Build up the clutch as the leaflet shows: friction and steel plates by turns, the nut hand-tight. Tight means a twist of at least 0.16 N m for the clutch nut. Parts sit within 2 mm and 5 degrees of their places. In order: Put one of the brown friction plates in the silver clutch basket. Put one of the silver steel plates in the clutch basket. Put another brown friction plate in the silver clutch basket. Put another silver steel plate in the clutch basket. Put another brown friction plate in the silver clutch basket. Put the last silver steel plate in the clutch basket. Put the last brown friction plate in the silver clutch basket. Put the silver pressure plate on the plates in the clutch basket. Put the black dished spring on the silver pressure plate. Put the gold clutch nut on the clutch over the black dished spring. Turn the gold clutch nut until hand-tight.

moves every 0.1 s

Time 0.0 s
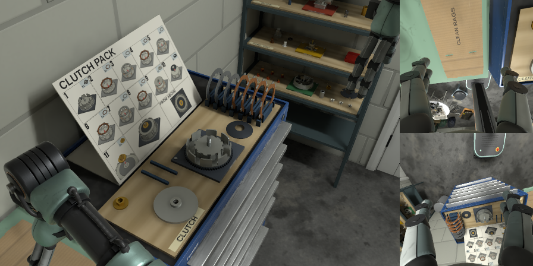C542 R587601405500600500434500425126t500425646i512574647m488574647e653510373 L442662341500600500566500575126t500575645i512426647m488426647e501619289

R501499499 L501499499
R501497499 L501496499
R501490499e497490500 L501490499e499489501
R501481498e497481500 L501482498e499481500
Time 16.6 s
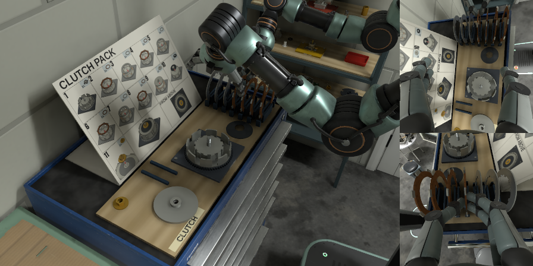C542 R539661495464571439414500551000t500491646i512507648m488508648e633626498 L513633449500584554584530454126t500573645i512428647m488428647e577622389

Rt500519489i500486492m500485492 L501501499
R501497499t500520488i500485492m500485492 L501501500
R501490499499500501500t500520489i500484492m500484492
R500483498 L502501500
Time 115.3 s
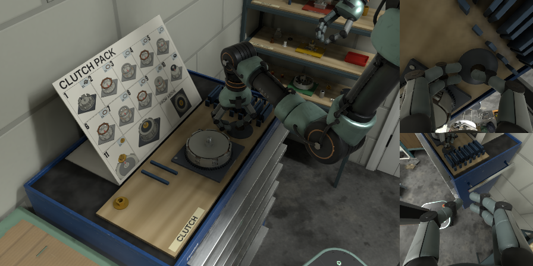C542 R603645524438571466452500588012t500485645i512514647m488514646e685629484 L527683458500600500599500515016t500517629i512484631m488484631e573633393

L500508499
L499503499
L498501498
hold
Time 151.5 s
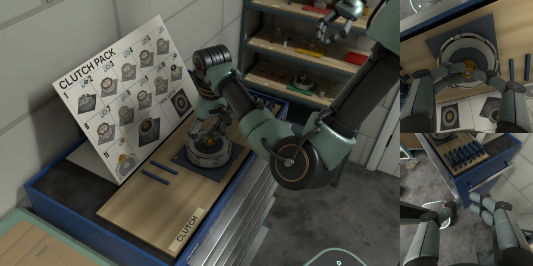C542 R602645524438571466452500588012t500485645i512514647m488514646e685629484 L509670433500600500414500448011t500518630i512490632m488490631e549623364

L502500498500560500500
L502500498500560500500
L501500498500557500500
L501500498500547501500
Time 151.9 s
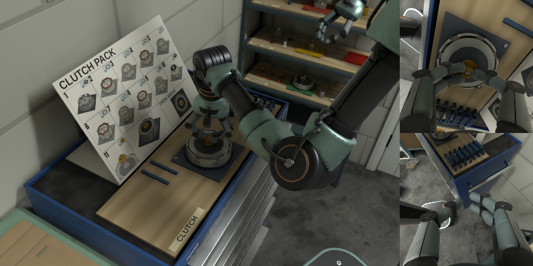C542 R602645524438571466452500588012t500485645i512514647m488514646e685629484 L509671432500600500405500530011t500518630i512490632m488490631e549623364

L501500498500531501500
L501500499500516500500
hold
hold
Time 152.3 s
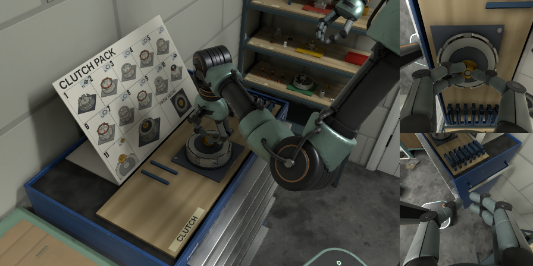C542 R602645524438571466452500588012t500485645i512514647m488514646e685629484 L509671432500600500418500557011t500518630i512490632m488490631e549622363

hold
Lt500489494i500509494m500509495
L500499500t500500499i500501500m500501500
L499499501500493500500t500502500i500499500m500499500
L498500501500485500500t500503500i500497500m500497500
L498500501500471501500t500504500i500496500m500496500
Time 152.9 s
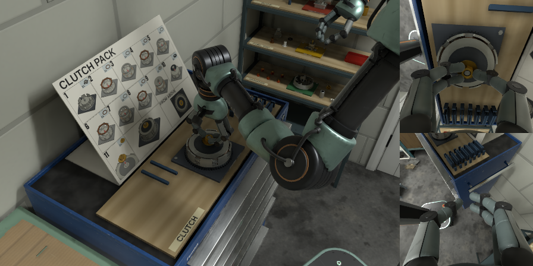C542 R603645524438571466452500588012t500485645i512514647m488514646e685629484 L509671432500600500413500548014t500520630i512489632m488488631e549623364

L499499500500458501500t500506500i500489499m500491499
L501499500500448500500t500502500i500489499m500491499
L501499499500442500500t500499500i500492498m500494499
L501499499500441500500i500498499m500498500
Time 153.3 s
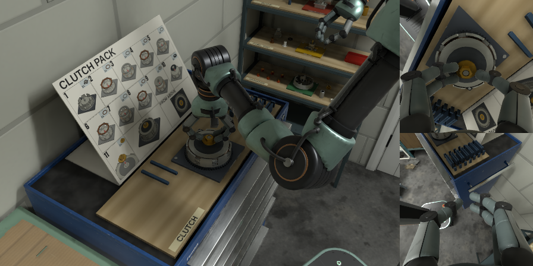C542 R602645524438571466452500588012t500485645i512514647m488514646e685629484 L508671432500600500402500482027t500523630i512478631m488479630e549623364

L501499498500440500500i500501500
L502499499500440500500t500499500i500502500m500501500
L502499499500440500500
L501499499501441500500i500501500
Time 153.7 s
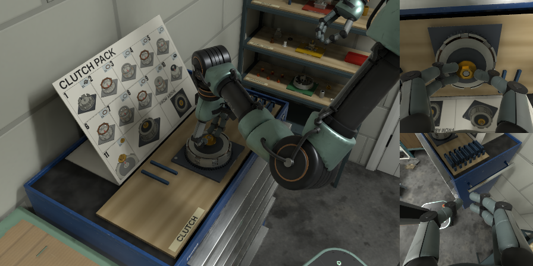C542 R602645524438571466452500588012t500485645i512514647m488514646e685629484 L508671432500600500450500414025t500521630i512479630m488480630e549623364

L501499499500440500500
L501499499500440500500
L502499500500440500500
L502499500500439500500
